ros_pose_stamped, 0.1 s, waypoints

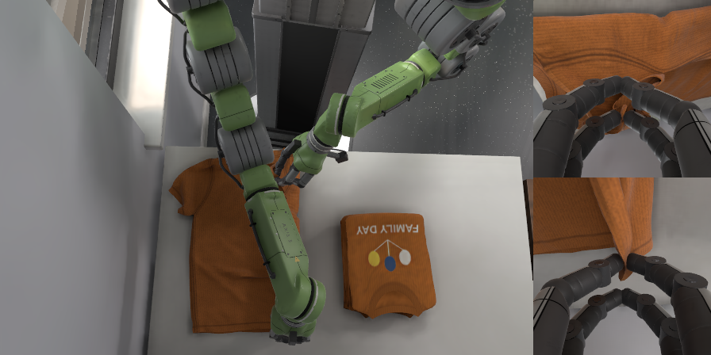R 620 63 71, 29 1 -96, -7 100 -1, 0, tips 18 -5 147, 18 10 148, -18 4 147, -18 -5 147. L 277 -1 104, 35 -38 -86, 94 18 30, 0, tips 18 4 147, 18 -6 148, -18 -7 148, -18 9 148. Base. Camera 562 1 1203, -24 -4 -97, -17 99 0
right_pose: {position: {x: 0.6203, y: 0.0627, z: 0.0713}, orientation: {x: -0.038, y: 0.988, z: 0.000, w: 0.147}}
right_gripper: {position: 0.0000}
right_thumb: {thumb_x: 0.0185, thumb_y: -0.0051, thumb_z: 0.1471}
right_index: {index_x: 0.0184, index_y: 0.0098, index_z: 0.1476}
right_middle: {middle_x: -0.0184, middle_y: 0.0040, middle_z: 0.1472}
right_ring: {ring_x: -0.0184, ring_y: -0.0054, ring_z: 0.1470}
left_pose: {position: {x: 0.2767, y: -0.0011, z: 0.1044}, orientation: {x: 0.640, y: 0.721, z: -0.027, w: 0.264}}
left_gripper: {position: 0.0000}
left_thumb: {thumb_x: 0.0181, thumb_y: 0.0036, thumb_z: 0.1466}
left_index: {index_x: 0.0184, index_y: -0.0058, index_z: 0.1475}
left_middle: {middle_x: -0.0184, middle_y: -0.0075, middle_z: 0.1483}
left_ring: {ring_x: -0.0184, ring_y: 0.0090, ring_z: 0.1485}
base: {forward: 0.0000, left: 0.0000, turn_left: 0.000}

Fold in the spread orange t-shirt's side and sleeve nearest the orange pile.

right_pose: {position: {x: 0.6231, y: 0.0549, z: 0.0634}, orientation: {x: -0.046, y: 0.988, z: 0.001, w: 0.147}}
right_gripper: {position: 0.0007}
right_thumb: {thumb_x: 0.0182, thumb_y: 0.0206, thumb_z: 0.1322}
right_index: {index_x: 0.0184, index_y: -0.0266, index_z: 0.1246}
right_middle: {middle_x: -0.0184, middle_y: -0.0305, middle_z: 0.1235}
right_ring: {ring_x: -0.0184, ring_y: 0.0294, ring_z: 0.1236}
left_pose: {position: {x: 0.2803, y: -0.0166, z: 0.0899}, orientation: {x: 0.640, y: 0.722, z: -0.026, w: 0.262}}
left_thumb: {thumb_x: 0.0182, thumb_y: -0.0207, thumb_z: 0.1315}
left_index: {index_x: 0.0184, index_y: 0.0301, index_z: 0.1231}
left_middle: {middle_x: -0.0184, middle_y: 0.0312, middle_z: 0.1224}
left_ring: {ring_x: -0.0184, ring_y: -0.0301, ring_z: 0.1229}
base: {forward: -0.0004, left: -0.0001, turn_left: 0.001}
